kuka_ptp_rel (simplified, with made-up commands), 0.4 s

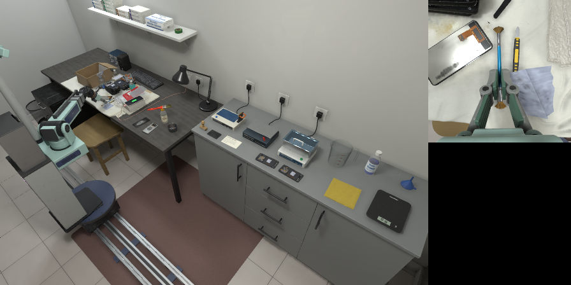R joints -40 85 46 45 -23 -57 -137, 599 364 772, 57 5 -82, 9 -100 0, 5. Torso joints 520. Base. Camera -276 -1755 2153, 53 49 -69, 65 -76 -4

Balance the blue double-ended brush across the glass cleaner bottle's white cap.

PTP_REL {A1 0.10, A2 4.34, A3 -1.4, A4 -1.3, A5 1.00, A6 -3.94, A7 -2.01}
GRIP(0.4)
